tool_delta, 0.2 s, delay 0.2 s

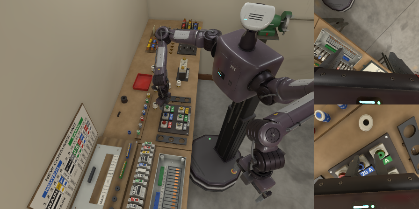R -18 1161 936, -4 99 9, 61 -5 79, 34. L 283 779 260, 0 100 0, 43 0 -90, 110. Base. Camera 1249, -4 77 63, 100 5 0

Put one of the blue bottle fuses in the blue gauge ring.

R565441503505494464500 L500500500500500500500 B500500500
